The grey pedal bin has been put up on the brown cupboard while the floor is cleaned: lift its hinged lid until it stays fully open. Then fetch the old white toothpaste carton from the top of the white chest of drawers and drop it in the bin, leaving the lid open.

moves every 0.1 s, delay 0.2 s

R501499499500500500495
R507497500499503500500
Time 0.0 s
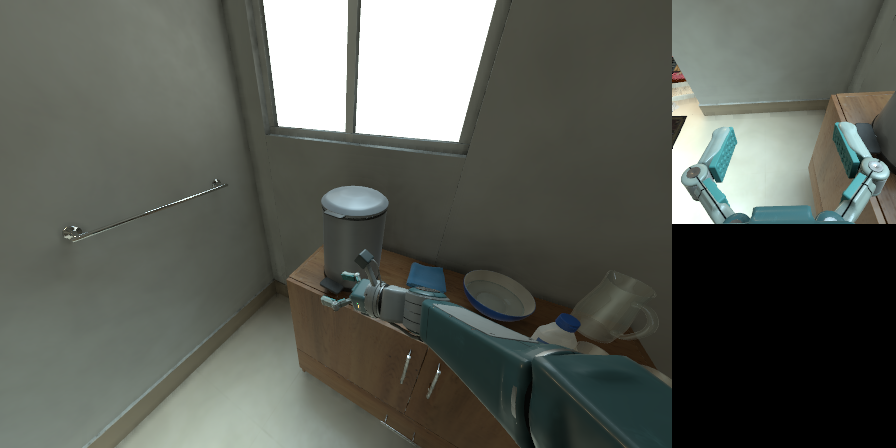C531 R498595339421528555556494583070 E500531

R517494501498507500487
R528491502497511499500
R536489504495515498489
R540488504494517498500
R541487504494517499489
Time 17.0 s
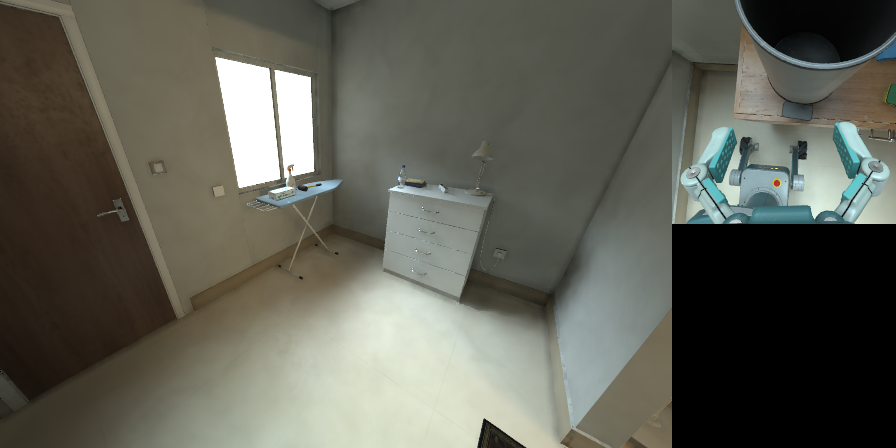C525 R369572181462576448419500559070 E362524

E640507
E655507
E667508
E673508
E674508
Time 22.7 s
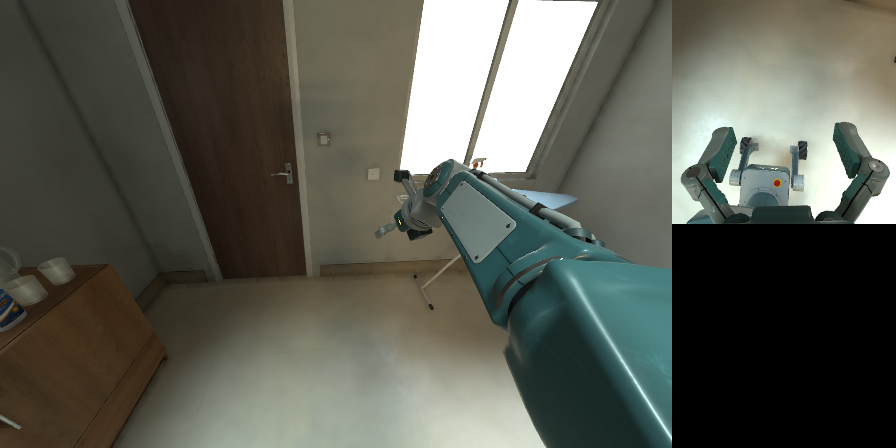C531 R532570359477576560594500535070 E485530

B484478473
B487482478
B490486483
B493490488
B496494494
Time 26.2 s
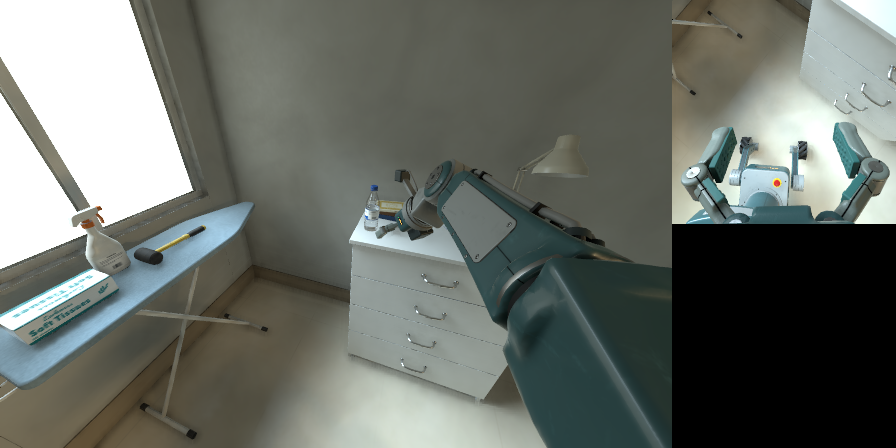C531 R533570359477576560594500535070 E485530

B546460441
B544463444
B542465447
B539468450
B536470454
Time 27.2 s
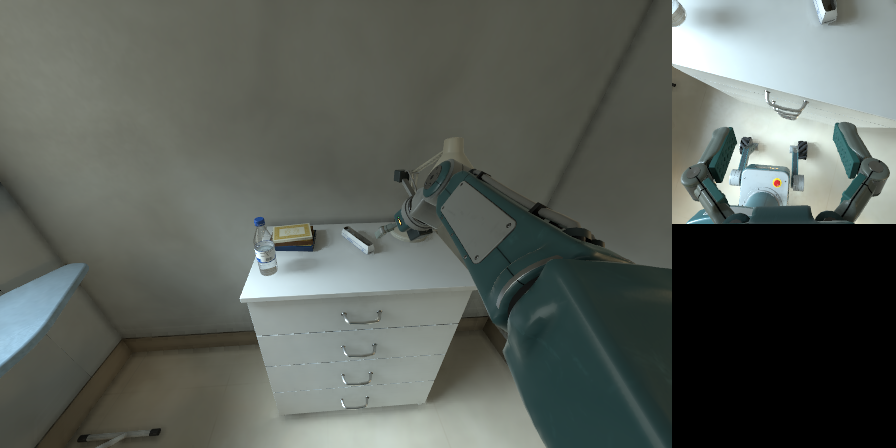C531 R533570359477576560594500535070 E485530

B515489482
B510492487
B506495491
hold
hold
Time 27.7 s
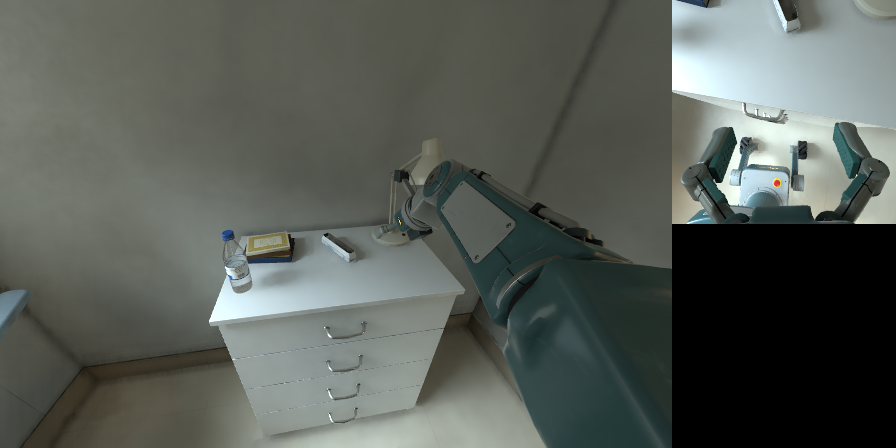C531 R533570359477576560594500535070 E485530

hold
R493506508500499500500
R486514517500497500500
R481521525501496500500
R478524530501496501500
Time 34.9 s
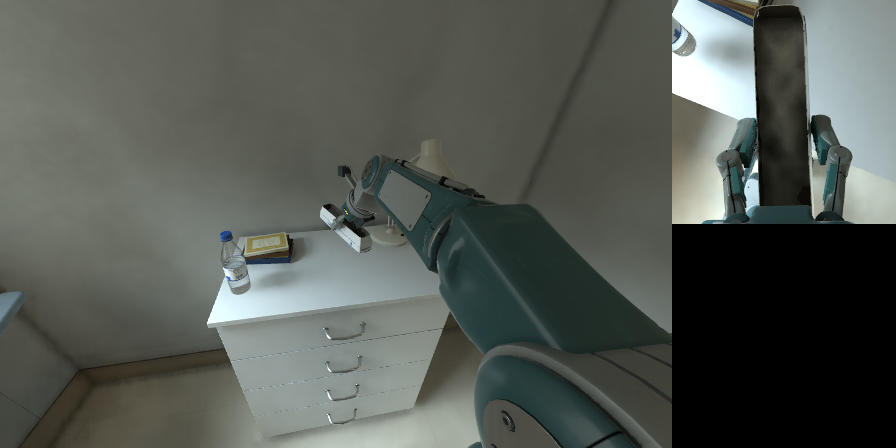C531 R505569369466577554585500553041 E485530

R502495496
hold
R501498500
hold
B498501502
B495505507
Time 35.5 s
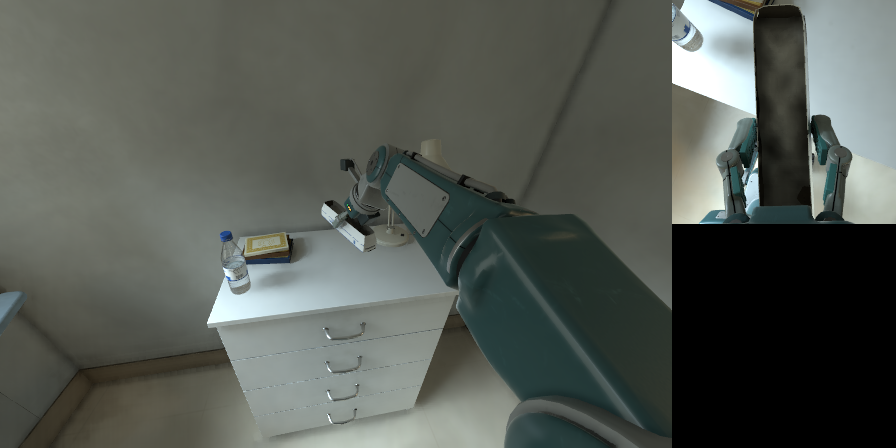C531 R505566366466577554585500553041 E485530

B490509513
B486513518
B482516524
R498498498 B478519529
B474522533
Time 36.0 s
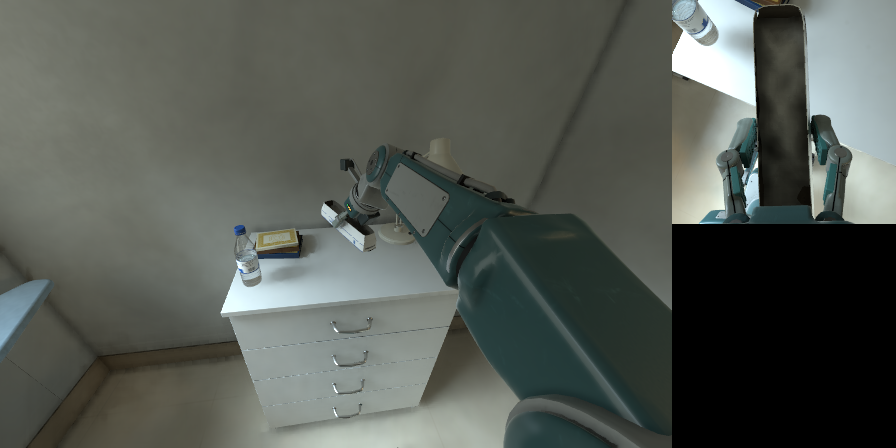C531 R505566366466577554585500553041 E485530

B470524538
B466527543
B463530547
B460533551
B457535555
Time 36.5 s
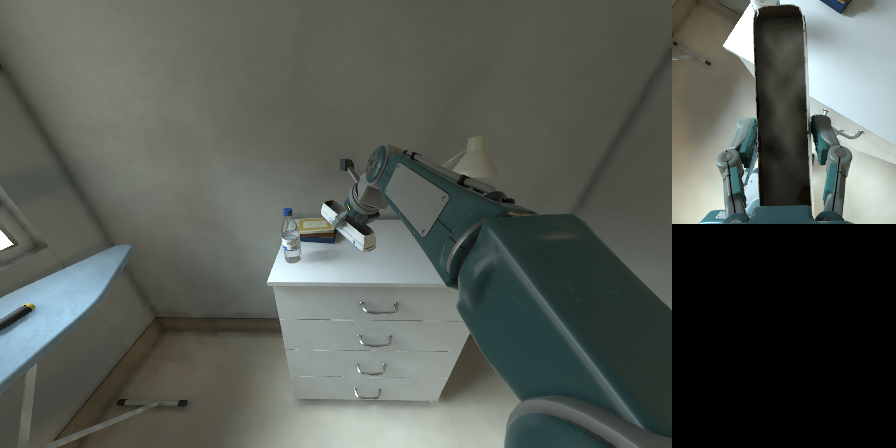C531 R505566366466577554585500553041 E485530

B454536558
B452538561
B450540564
B448541566
B446542568
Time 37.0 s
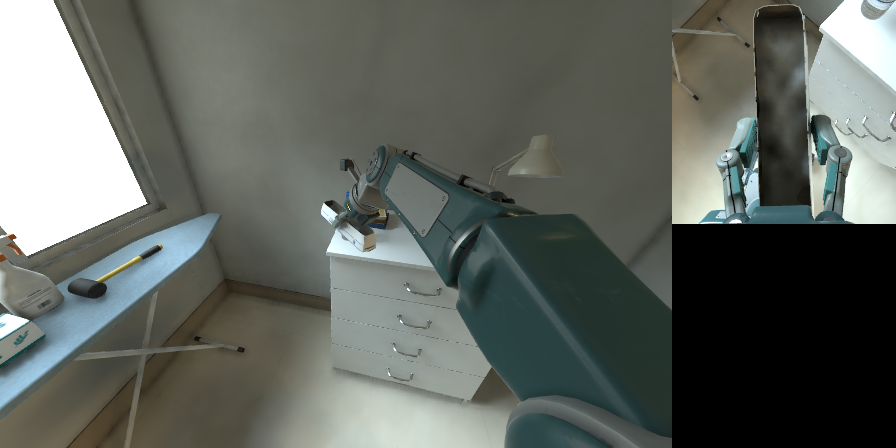C531 R505566366466577554585500553041 E485530

B444543570
B443544571
B443545572
B442545573
B442545573
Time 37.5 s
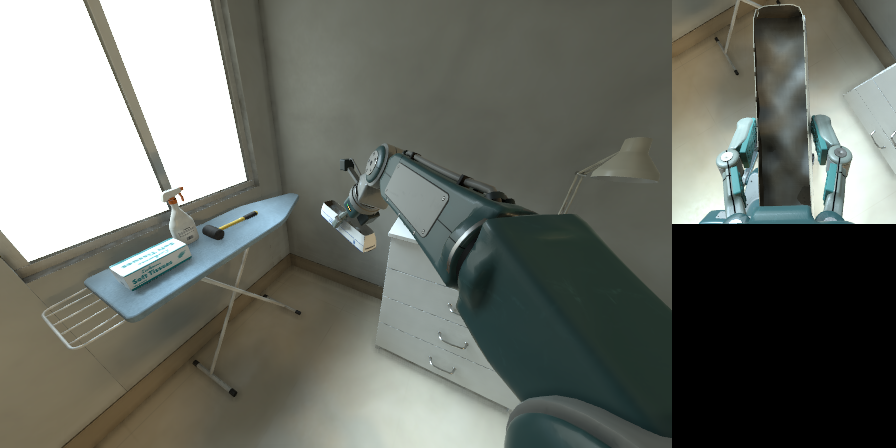C531 R505566366466577554585500553041 E485530

B443545572
B444544571
B444543570
B445542569
B447541567
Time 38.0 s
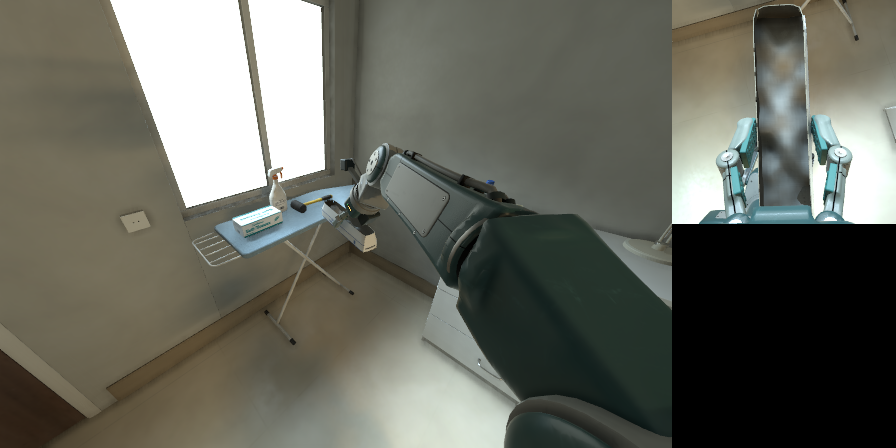C530 R506566366466577554585500553041 E485530

B450540564
B452539561
B454537558
B457535555
B460532552
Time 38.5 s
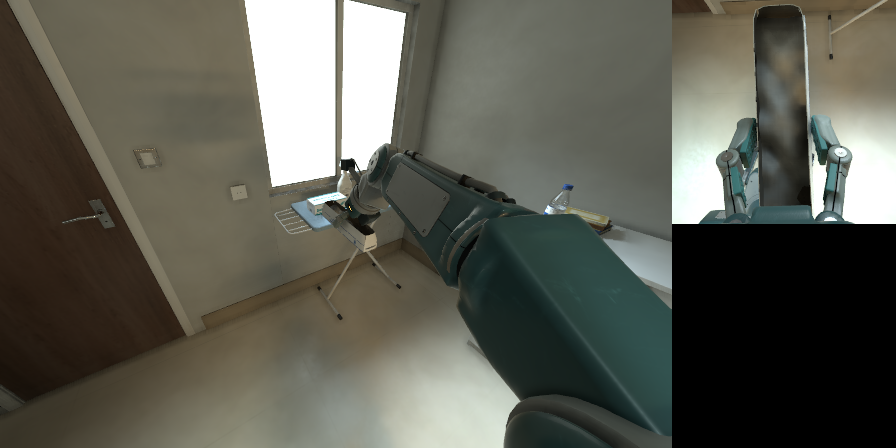C530 R506566366466577554585500553041 E485530

B463530547
B466528543
B470525539
B474522534
B478518529
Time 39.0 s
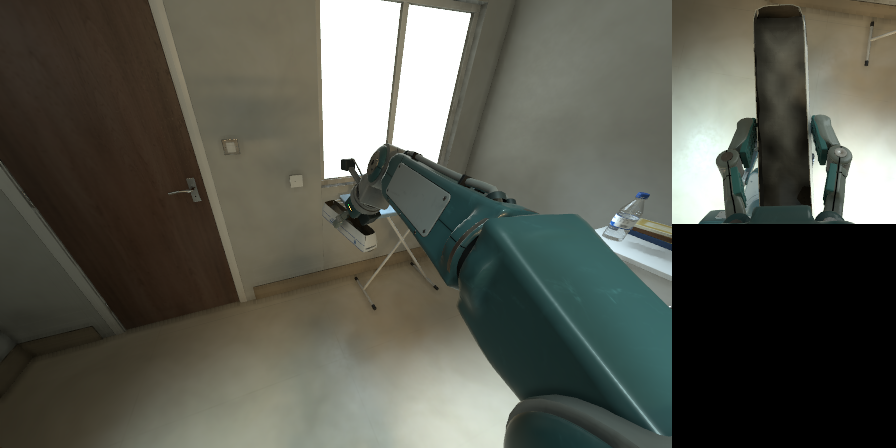C530 R506566366466577554585500553041 E485530

B482515524
B486512518
B490509513
B494506508
B498503504
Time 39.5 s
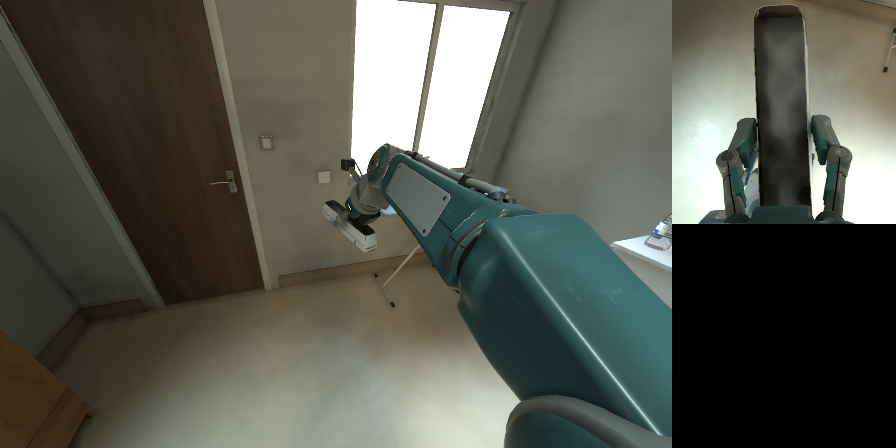C530 R506566366466577554585500553041 E485530

B502502504
B505505507
B509511513
B512516519
B515520524
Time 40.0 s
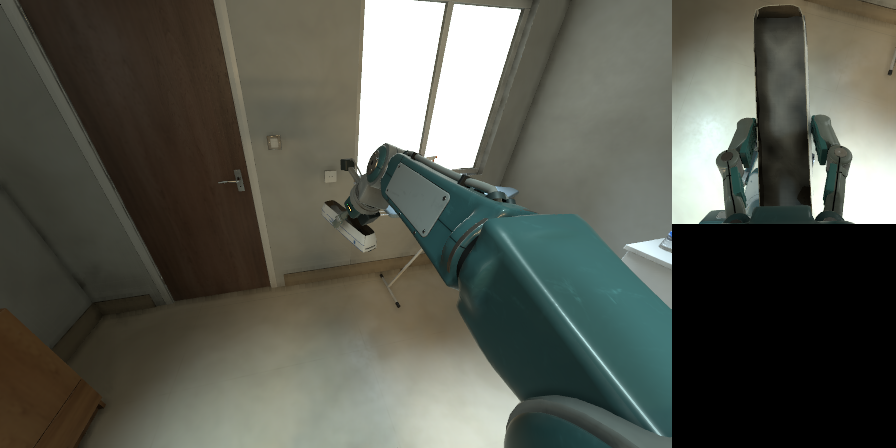C531 R505566366466577554585500553041 E485530

B518524529
B521528533
B523531538
B526534543
B528538548
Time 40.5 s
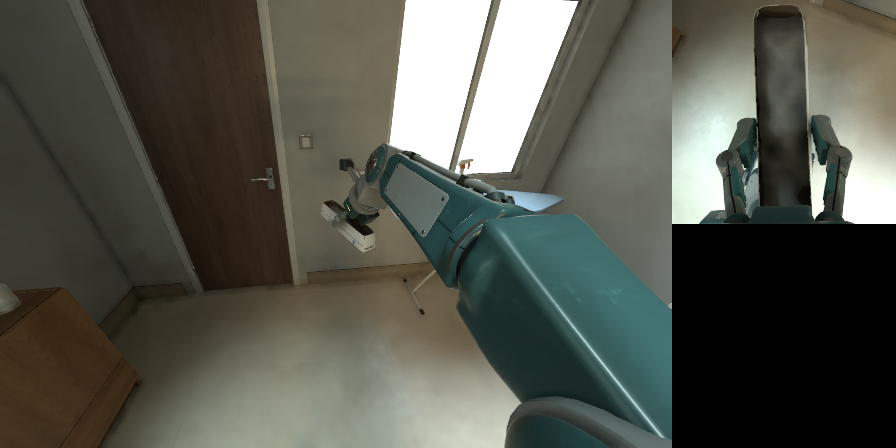C531 R505566366466577554585500553041 E485530

B531542551
B533545555
B534548558
B536551561
B537553564
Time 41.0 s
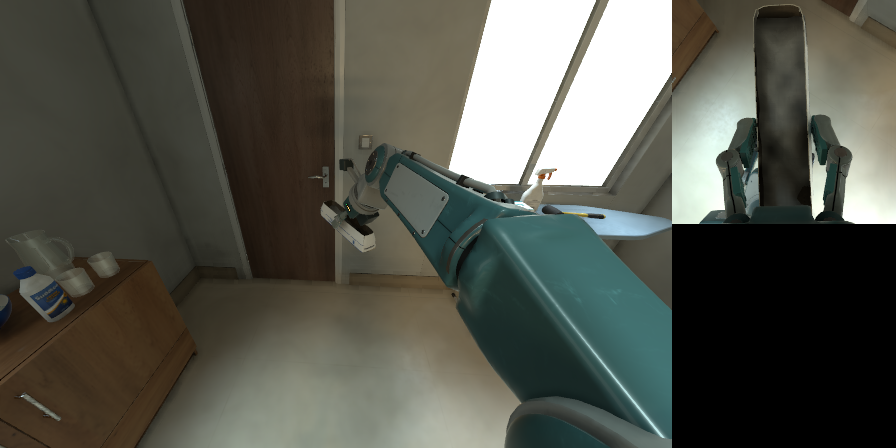C531 R505566366466577554585500553041 E485530

B539554567
B540556569
B541558570
B541559571
B541560572
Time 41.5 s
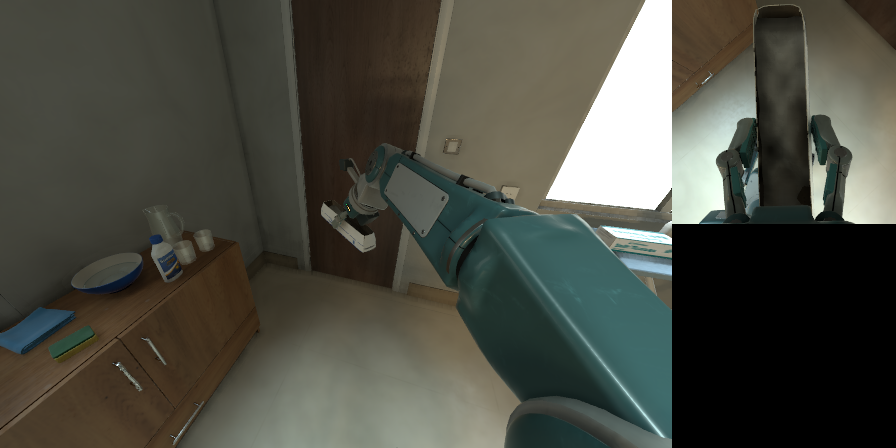C531 R505566366466577554585500553041 E485530

B542560573
B542560573
B542559572
B541559571
B541558570
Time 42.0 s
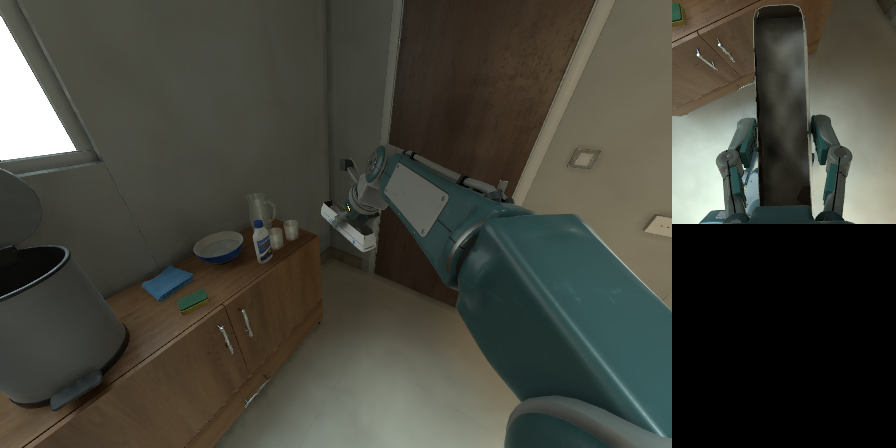C531 R505566366466577554585500553041 E485530

B540556568
B539555567
B537553564
B536550561
B534547558
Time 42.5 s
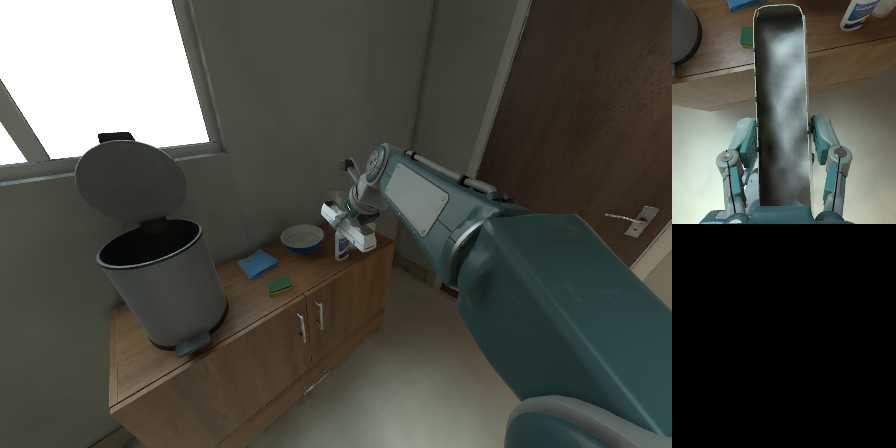C531 R505566366466577554585500553041 E485530

B533545556
B531542552
B528539548
B525535543
B523531539
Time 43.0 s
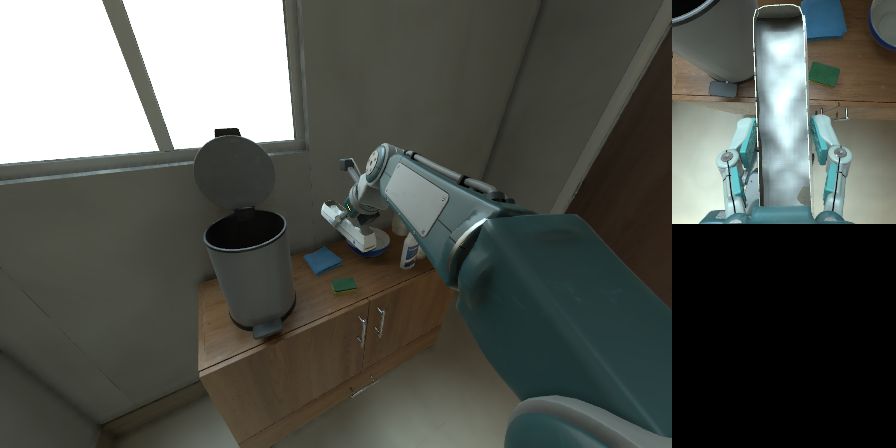C531 R505566366466577554585500553041 E485530

B521527534
B518524529
B515520524
B512515519
B509511514
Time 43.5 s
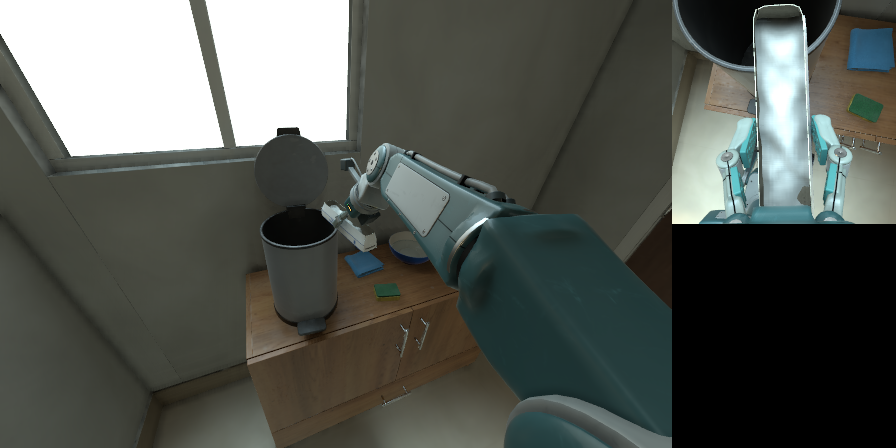C530 R506566366466577554585500553041 E485530

B505506509
hold
hold
hold
hold
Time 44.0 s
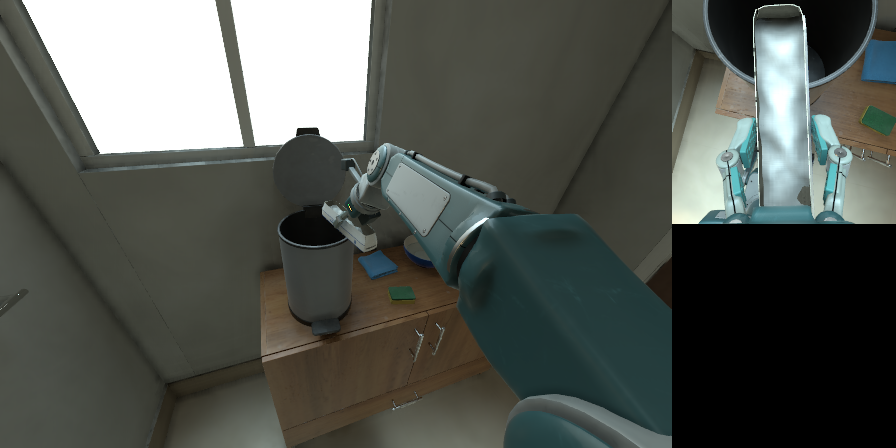C530 R506566366466577554585500553041 E485530

hold
R494500510
R487502522499499500500
R482504533499499499500
R478505539499499499500
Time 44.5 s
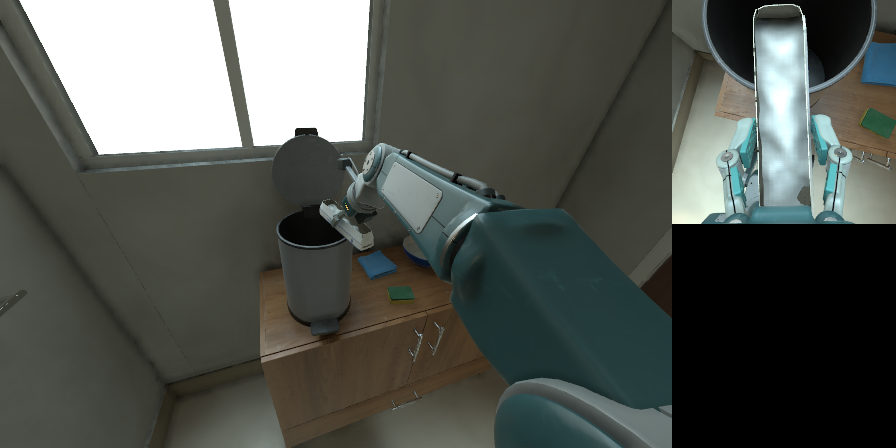C531 R502567371466577554585500553041 E485530

R476506542499499499500
R476505542499499500500
R476505541500499500500
R477507539500499500500
R482510532499499499500
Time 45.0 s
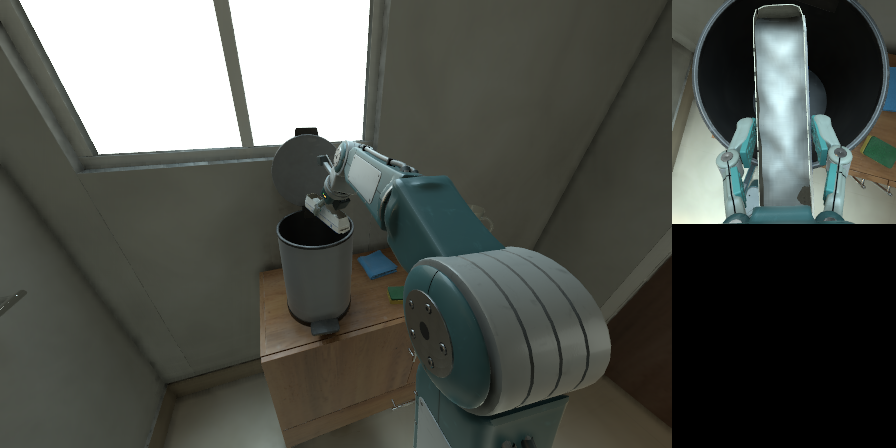C531 R489571394466579551583500555041 E485530

R487515524499499499500
R493521513499499499500
R498526505498500499500
R500528501498500499500
R501530499498500499500
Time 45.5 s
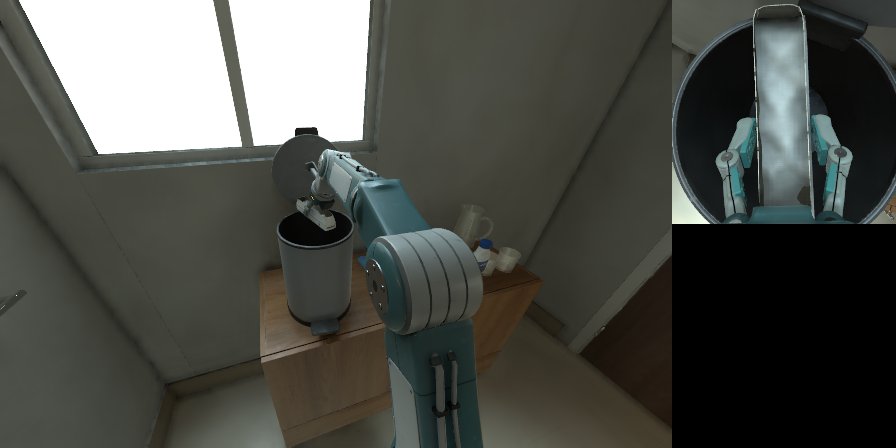C531 R482581405467582548583500556041 E485530

R502530498498500498500
R502529498498500498500
R501524499498500499500
R501518499498500499529
R501509499
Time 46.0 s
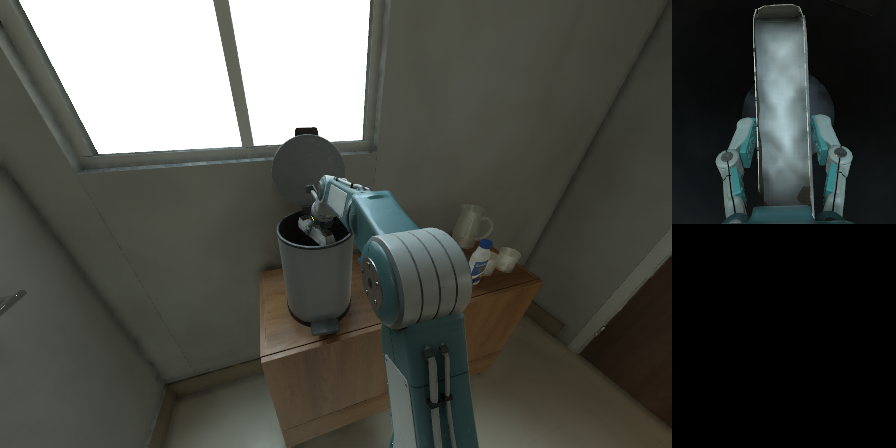C531 R482598406470584544583500556041 E485530

hold
hold
hold
hold
hold
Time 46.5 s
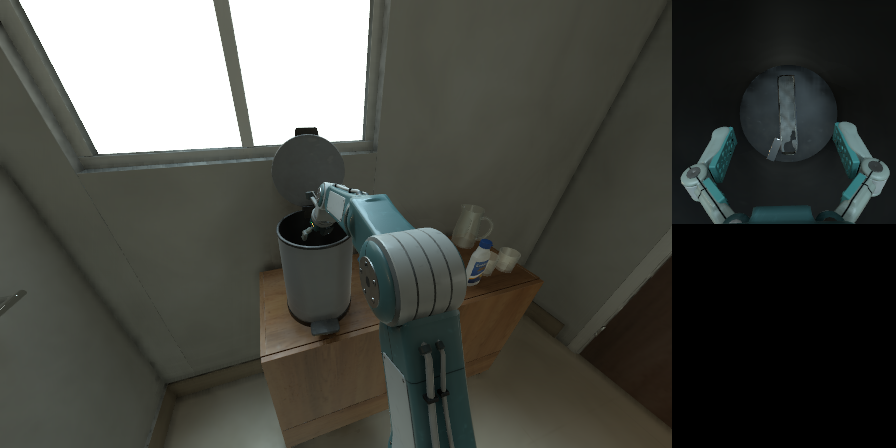C531 R482601406470585544583500556070 E485530

R501499499
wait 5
R501498498
hold
hold
hold
R503487496501500501500
R505474493502500501500
R507463491503500502500
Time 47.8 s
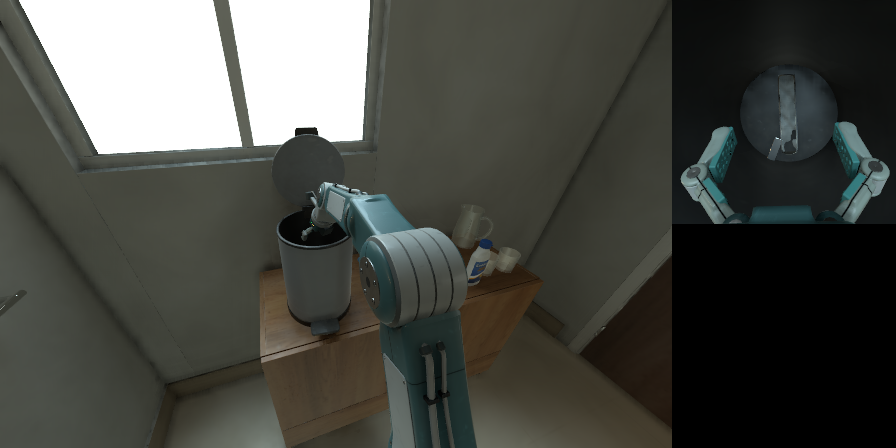C531 R483599405470585544583500556070 E485530

R508458489503500502500
R509456485503500502500
R509458482503500502500
R508462478503500503500
R508464474504500503500
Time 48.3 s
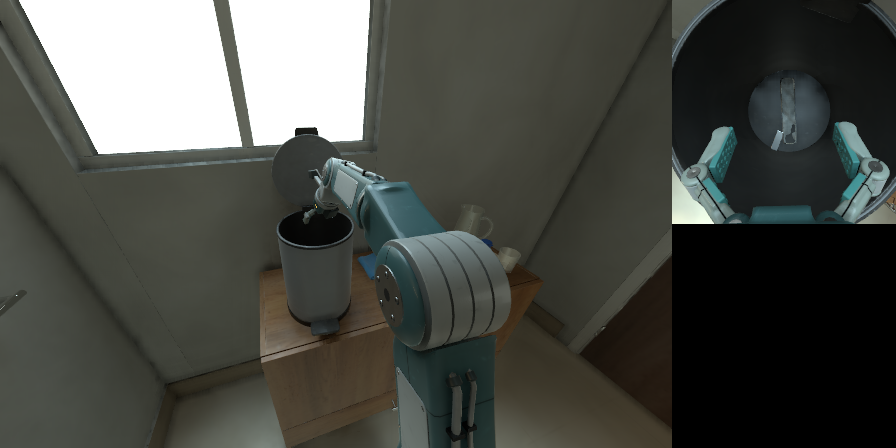C531 R486578398467581549583500556070 E485530

R508466470504500503500
R508469468504500503500
R507474471503500502500
R505480478502500502500
R503488488
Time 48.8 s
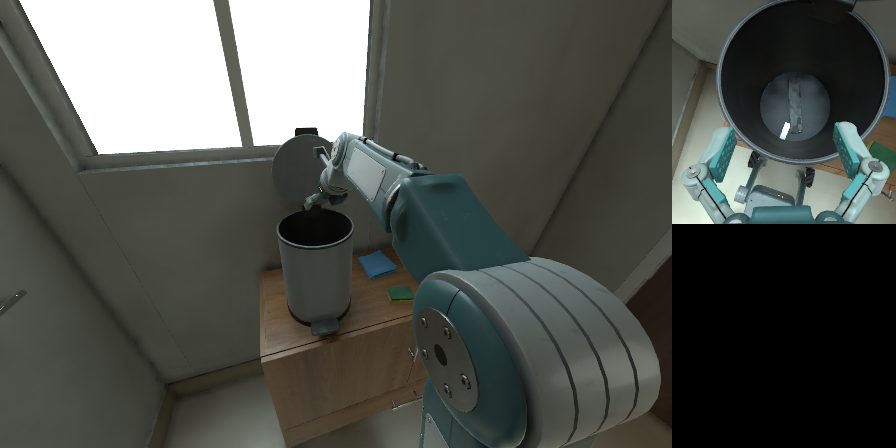C531 R490562384463575554583500556070 E485530

hold
hold
R501499499
hold
hold
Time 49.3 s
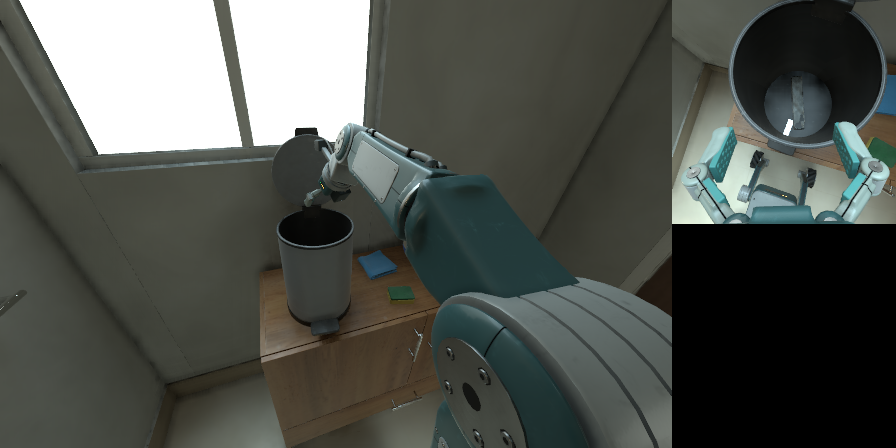C531 R490558379462574555583500556070 E485530

hold
hold
hold
hold
hold
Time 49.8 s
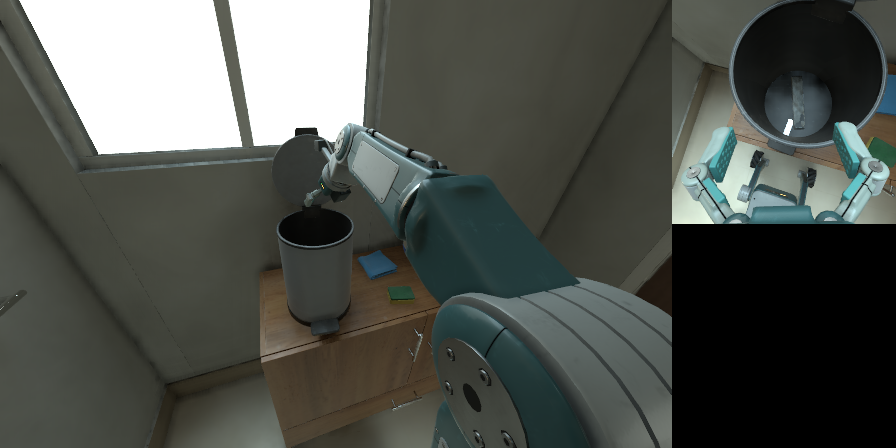C531 R490558379462574555583500556070 E485530

done
